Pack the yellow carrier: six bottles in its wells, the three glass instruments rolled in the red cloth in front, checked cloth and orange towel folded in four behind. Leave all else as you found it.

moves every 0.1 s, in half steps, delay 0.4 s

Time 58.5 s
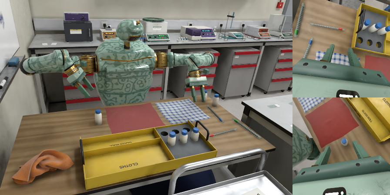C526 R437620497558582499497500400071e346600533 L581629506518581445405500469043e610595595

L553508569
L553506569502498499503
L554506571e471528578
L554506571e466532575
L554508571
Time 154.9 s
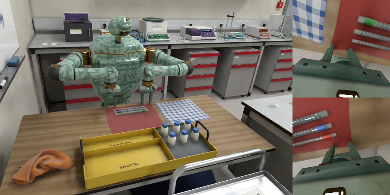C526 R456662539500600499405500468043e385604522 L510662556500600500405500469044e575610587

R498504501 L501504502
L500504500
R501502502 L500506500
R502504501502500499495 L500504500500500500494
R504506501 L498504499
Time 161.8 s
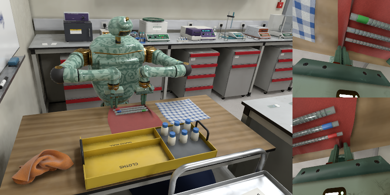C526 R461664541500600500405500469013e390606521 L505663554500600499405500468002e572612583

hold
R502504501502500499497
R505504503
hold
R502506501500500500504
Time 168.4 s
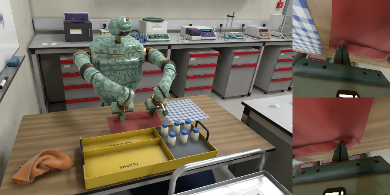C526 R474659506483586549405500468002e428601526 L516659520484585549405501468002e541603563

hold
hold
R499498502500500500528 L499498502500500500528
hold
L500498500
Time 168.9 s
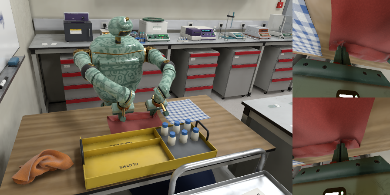C526 R474660504484587547405500468002e429602526 L517659518485587548405501468002e540603563

L500498500
R500500500
hold
hold
hold
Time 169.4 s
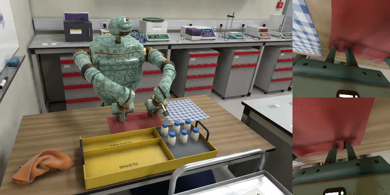C526 R474660505483586547405500468030e429602526 L517659518485586548405501468030e540603563

R501488498498500499503 L501488496498500499503
R504476491497502497506 L504478491496500499505
R504466484493502496500 L505466486491500498500
R502462483489500497500 L508462483489500497500
R497462482482500494500 L511462485482500494500
R495464481475500492504 L511466487475500492505
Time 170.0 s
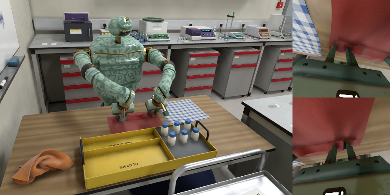C526 R475659504484587547405500468033e429601526 L517659518485587547405501468033e540602563

R493464481473500491500 L513466488473500491500
R494464483473500491500 L513466488473500491500
R494464483473500491500 L513466488473500493500
R494466483475500492503 L513468488475500492503
R496470485478500493500 L512472491477500492500
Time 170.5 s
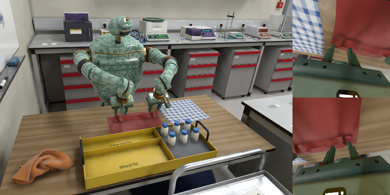C526 R475650499488593535405500468040e424594525 L519650514489593535405500469040e545596565

R495476487482502494500 L511476493481500492500
R496480491486500495500 L507482494486500495500
R497486495491500496500 L503486497491500498500
L502492499496500499500
R500498500
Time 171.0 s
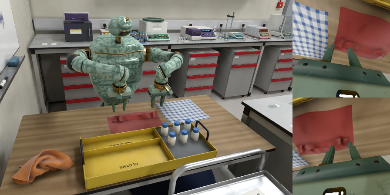C526 R473642494496599513405500468043e412587523 L523642511496599512405500469043e554591571

hold
hold
R502506483493500498500 L504506484493500498500
R503516464486500495500 L507516465488500495500
R507524447482500494500 L509526446484500494500
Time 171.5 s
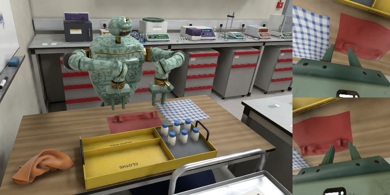C526 R473639493499600505405500469043e408586523 L524639510498600505405500469043e557589572

R509528438478500495497 L510530437480500493497
R510526442480500495500 L512526443480498493500
R508522450482500494500 L511522454482498494500
R505514464486500495500 L507516465486500495500
R502508477489500497500 L506510476491500496500
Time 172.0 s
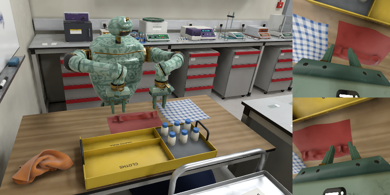C526 R474642486501600498405500469043e409588523 L525642503501600498405500469043e555591570

R501504487 L503504487
R501500496 L499500496498500501500
hold
L501498502
hold
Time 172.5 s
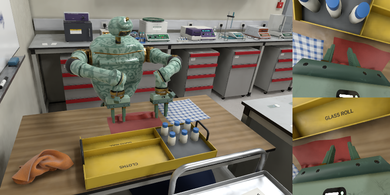C526 R476647474505599484405500468040e411592522 L527648491506599485405500468040e551596568

hold
R496512499502500499500 L502510499502500499500
R495528497504500501496 L505526497504500501496
R493542496507500502500 L507542494507500502500
R493548496509500502500 L509548494507500502500
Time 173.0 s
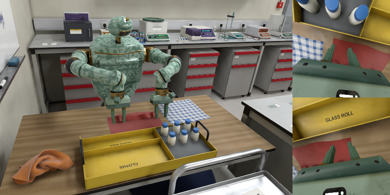C526 R476648473505598483405500468040e411593522 L527648490505599484405500468040e551596568

R493546496509500502500 L509544494505500503500
R495538497507500502500 L505536495505500503500
R496526499 L503524497504500501500
R496516499502500501497 L504516499502500499497
R498508499502500499497 L502506499
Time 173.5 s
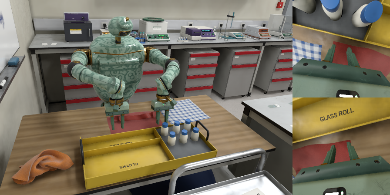C526 R474657472504599489405500469036e413597522 L529657489504599489405500468036e547600566

L500502500
hold
hold
hold
hold
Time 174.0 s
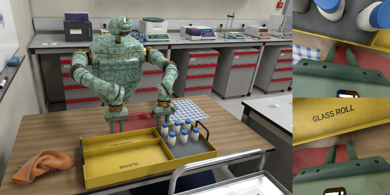C526 R473663471503600492405501468033e415601522 L530662488503600491405500468033e544604564

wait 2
R499502502 L501500502
R501504502 L501504502
R500506500 L500506500
R500504500 L500506500
R500506500
R500508500
hold
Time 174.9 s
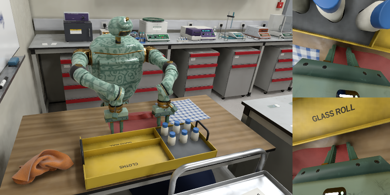C526 R474663472503600492405501469033e415602522 L530663488503600491405500468033e544604564

R500506500 L500508500
hold
R500506500500500500500
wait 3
L500506500
R500506500500500500495 L498506501501500502495
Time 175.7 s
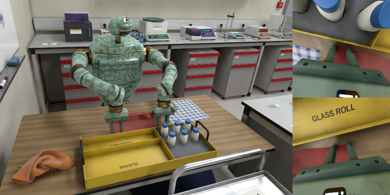C526 R474664472503600492405500468033e416602522 L530663488503600491405500468033e543605564

R502504501 L496506499
R504506501500500500495 L496506499500500500494
R504506501 L493508498
R504504501500500500495 L493506498500500500496
R507506502 L493506498
R507506502502500499495 L493506498501502502494
L493506498
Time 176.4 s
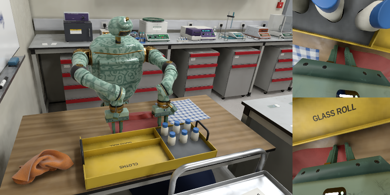C526 R474664472503600491405500468023e416602522 L530663488503600491405500468023e543605564

R504506501499500498496 L494506500500500500496
R507506502 L494508500
R507506502500500500497 L493508498500500500497
R507506502 L493506498
R505506503500500500497 L493506498501500502497
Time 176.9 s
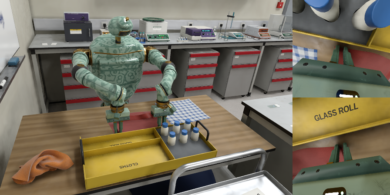C526 R475664472503600492405500468010e418602523 L528663487503600491405500469010e541605563

R505506503 L493508498
R504506501
L496506499
hold
R500506500500500500504 L498508501
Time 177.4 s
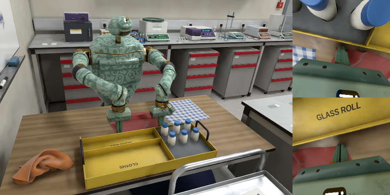C526 R476664473503600491405500469002e418602523 L527663487503600491405500469000e540605563

hold
hold
hold
hold
L500508500502500499510
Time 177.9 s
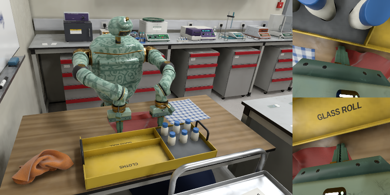C526 R477664473503600491405500469002e419602523 L527663487502600491405500469000e540605563

L502508501
L505508503500500500512
L509508504
L509508502500500500509
L507508502
L507508502500500500510
L509508504
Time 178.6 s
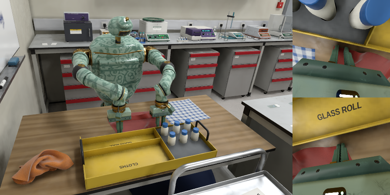C526 R477664473503600491405500469002e419602523 L527663487502600491405499469018e540605563

L509508502
hold
hold
hold
hold
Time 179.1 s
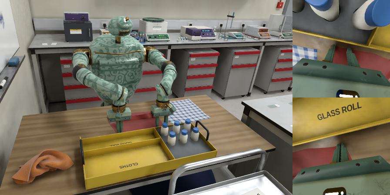C526 R477664473503600491405500469002e419602523 L528663488502600491405499469036e542605563

R500506500
hold
hold
hold
L504510501501498498500
hold
L504508501501500498500
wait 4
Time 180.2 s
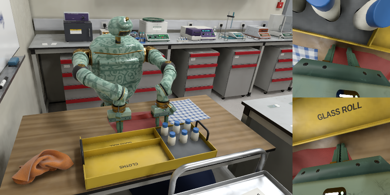C526 R477664473503600491405500469002e419602523 L529663488503600492405501469036e541605563

L502508499499500498494
L500508500
L499508498500500500494
L498510499
L498508499499500498494
L496508499
L496508499500500500495
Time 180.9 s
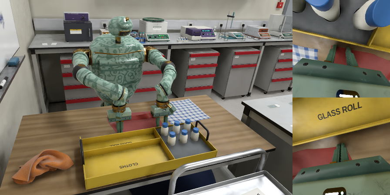C526 R477664473503600491405500469002e419602523 L528663487504600491405501469025e541605563

L495508497
L495510497502500499495
L493508498
L496508499500500500497
L496508499
